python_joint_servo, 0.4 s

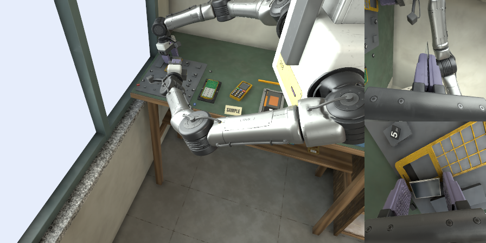R joints 44 61 -62 56 84 -85 30, 432 -601 888, -29 12 -95, 62 78 -9, 54. L joints 62 -11 -102 63 24 23 131, 411 -342 1045, -11 -99 1, 1 1 100, 1. Torso joints 468. Base. Camera 433 661 1787, -3 -67 -74, -100 4 1
right.servo_j([0.762, 1.058, -1.085, 0.969, 1.470, -1.480, 0.516])
right.gripper.move(0.054)
left.servo_j([1.076, -0.200, -1.776, 1.103, 0.413, 0.403, 2.293])
left.gripper.move(0.001)
torso.move(0.468)
base.move(0.000, 0.000, 0.000)

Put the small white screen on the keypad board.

right.gripper.move(0.039)
left.gripper.move(0.000)
